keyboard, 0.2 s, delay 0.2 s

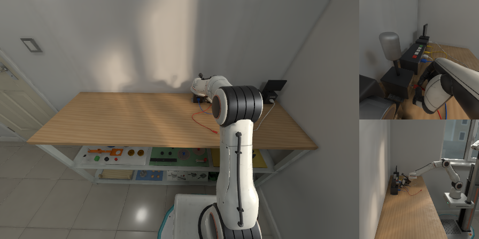R 253 575 769, 2 86 51, 100 1 -5, 0, tips 25 53 155, 26 79 157, 10 64 90, -15 61 80, -31 59 72. Base. Camera 614, 0 71 71, 100 0 0

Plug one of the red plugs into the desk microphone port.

> w3 middle 0 1 -1
